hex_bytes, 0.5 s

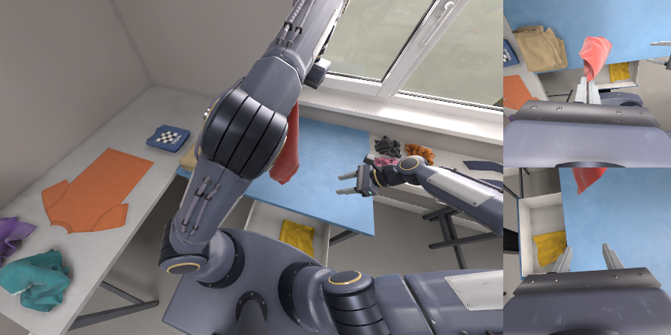R 353 591 314, -54 81 22, 39 0 92, 58. L 114 297 431, -9 99 5, 83 10 -55, 2. Base. Camera 1555, 0 83 56, 100 0 0

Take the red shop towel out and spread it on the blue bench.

82E7FA7DB7A692D88278E8207F58077B56EA483FFF800800800
